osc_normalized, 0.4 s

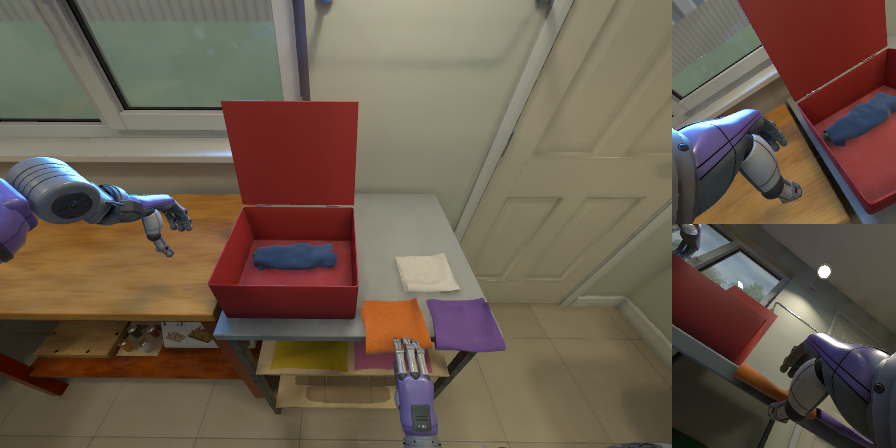R 308 -137 855, 93 0 -37, 37 0 93, 49, tips 15 15 124, 21 79 125, 4 79 125, -12 79 122. L 472 340 1056, 0 -8 -100, -100 1 0, 60, tips 15 -10 124, 21 -85 126, 4 -84 125, -13 -85 121. Base. Head 0 42. Camera 86 0 1442, 74 0 -67, 0 -100 0

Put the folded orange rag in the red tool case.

[0.037, -0.001, 0.003, 0.000, 0.000, 0.000, -0.02, 0.000, 0.000, 0.000, 0.000, 0.000, 0.000, 0.000, 0.000, 0.000, 0.000, 0.000, 0.000, 0.000, 0.000, 0.000, 0.000, 0.000, 0.000, -0.25, 0.000, 0.000, 0.000, 0.000, 0.000, 0.000, 0.000, 0.000, 0.000, 0.000, 0.000, 0.000, 0.000, 0.000, 0.000, 0.000, 0.000]
